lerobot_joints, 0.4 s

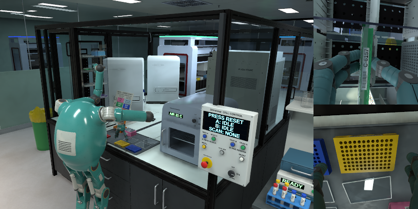R joints 64 63 -71 136 69 -85 16, 295 -179 64, 4 0 -100, 32 95 1, 126, tips 0 -74 145, 12 74 146, -12 75 146. L joints 98 -3 12 89 -72 -99 9, 517 250 668, 63 77 -12, -4 -13 -99, 11, tips 0 14 145, 12 -14 146, -12 -15 147. Torso joints 487. Base. Camera -1442 -1201 938, 90 35 -26, 37 -93 1
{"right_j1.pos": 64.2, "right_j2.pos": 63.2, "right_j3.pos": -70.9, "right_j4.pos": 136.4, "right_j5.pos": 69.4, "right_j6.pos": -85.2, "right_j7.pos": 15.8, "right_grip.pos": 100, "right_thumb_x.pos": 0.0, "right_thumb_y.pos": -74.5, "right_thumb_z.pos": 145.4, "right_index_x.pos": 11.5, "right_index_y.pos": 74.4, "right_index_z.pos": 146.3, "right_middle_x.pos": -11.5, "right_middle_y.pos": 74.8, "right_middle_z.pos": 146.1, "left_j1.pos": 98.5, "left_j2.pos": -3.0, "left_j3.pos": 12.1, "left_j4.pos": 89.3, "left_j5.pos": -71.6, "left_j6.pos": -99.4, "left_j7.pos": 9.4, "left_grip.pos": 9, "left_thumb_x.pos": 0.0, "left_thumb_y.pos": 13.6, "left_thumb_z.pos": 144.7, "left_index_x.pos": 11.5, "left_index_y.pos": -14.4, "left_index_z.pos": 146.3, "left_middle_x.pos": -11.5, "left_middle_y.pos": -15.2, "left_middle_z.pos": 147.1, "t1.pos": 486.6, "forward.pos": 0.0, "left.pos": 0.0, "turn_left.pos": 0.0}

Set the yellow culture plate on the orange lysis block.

{"right_j1.pos": 61.7, "right_j2.pos": 61.0, "right_j3.pos": -75.1, "right_j4.pos": 133.6, "right_j5.pos": 63.1, "right_j6.pos": -82.2, "right_j7.pos": 15.7, "right_grip.pos": 100, "right_thumb_x.pos": 0.0, "right_thumb_y.pos": -76.5, "right_thumb_z.pos": 145.5, "right_index_x.pos": 11.5, "right_index_y.pos": 75.4, "right_index_z.pos": 146.5, "right_middle_x.pos": -11.5, "right_middle_y.pos": 75.5, "right_middle_z.pos": 146.3, "left_j1.pos": 94.5, "left_j2.pos": -0.4, "left_j3.pos": 14.3, "left_j4.pos": 92.7, "left_j5.pos": -68.3, "left_j6.pos": -95.5, "left_j7.pos": 8.0, "left_grip.pos": 0, "left_thumb_x.pos": 0.0, "left_thumb_y.pos": -2.5, "left_thumb_z.pos": 137.6, "left_index_x.pos": 11.5, "left_index_y.pos": 1.6, "left_index_z.pos": 139.3, "left_middle_x.pos": -11.5, "left_middle_y.pos": 1.3, "left_middle_z.pos": 140.8, "t1.pos": 485.8, "forward.pos": -0.1, "left.pos": 0.2, "turn_left.pos": 0.0}
